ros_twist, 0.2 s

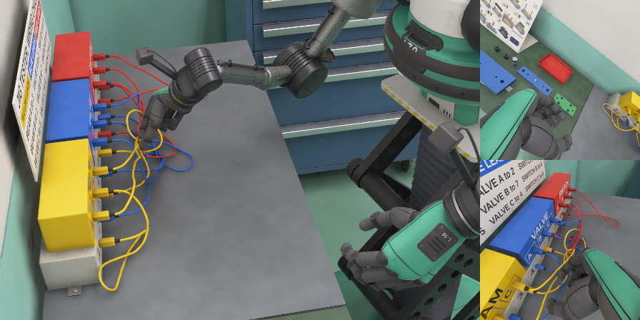R 548 -245 163, 59 5 -81, -24 -94 -23, 22, tips 15 21 124, 15 73 125, 6 44 74, -10 41 66, -22 40 59. L 422 304 318, 14 -81 -56, -81 -42 40, 25, tips 15 -26 124, 21 -67 126, 4 -67 125, -12 -68 122, -27 -69 109. Base. Camera 805 795 939, -32 -71 -62, -90 43 -3

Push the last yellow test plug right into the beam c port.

right_twist: {linear: {x: -0.149, y: -0.130, z: 0.070}, angular: {x: -0.23, y: 0.02, z: 0.14}}
right_gripper: {position: 0.022}
right_thumb: {thumb_x: 0.000, thumb_y: 0.000, thumb_z: 0.000}
right_index: {index_x: 0.000, index_y: 0.000, index_z: 0.000}
right_middle: {middle_x: 0.000, middle_y: 0.000, middle_z: 0.000}
right_ring: {ring_x: 0.000, ring_y: 0.000, ring_z: 0.000}
right_little: {little_x: 0.004, little_y: -0.005, little_z: 0.004}
left_twist: {linear: {x: 0.000, y: 0.000, z: 0.000}, angular: {x: 0.00, y: 0.00, z: 0.00}}
left_gripper: {position: 0.026}
left_thumb: {thumb_x: 0.000, thumb_y: 0.000, thumb_z: 0.000}
left_index: {index_x: 0.000, index_y: 0.000, index_z: 0.000}
left_middle: {middle_x: 0.000, middle_y: 0.000, middle_z: 0.000}
left_ring: {ring_x: 0.000, ring_y: 0.000, ring_z: 0.000}
left_little: {little_x: 0.000, little_y: 0.000, little_z: 0.000}
cmd_vel: {linear: {x: 0.000, y: 0.000}, angular: {z: 0.00}}
